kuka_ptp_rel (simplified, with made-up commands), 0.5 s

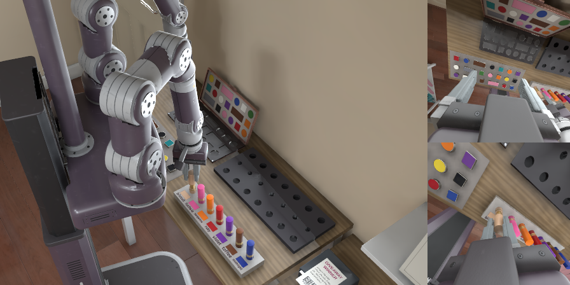R joints -44 4 72 95 -1 10 -18, 240 -14 100, -1 -1 -100, 89 -45 0, 20. L joints 20 2 23 131 0 24 0, 294 276 254, 1 0 -100, 35 -94 0, 94. Torso joints 800. Base. Camera -28 -1000 1260, 23 67 -71, 94 -33 -1

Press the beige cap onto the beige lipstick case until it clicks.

R: PTP_REL {A1 0.12, A2 6.25, A3 2.06, A4 -4.88, A5 -0.25, A6 -3.42, A7 0.13}
R: GRIP(0.0)
L: PTP_REL {A1 -0.05, A2 0.07, A3 -0.02, A4 -0.09, A5 -0.03, A6 0.06, A7 0.08}
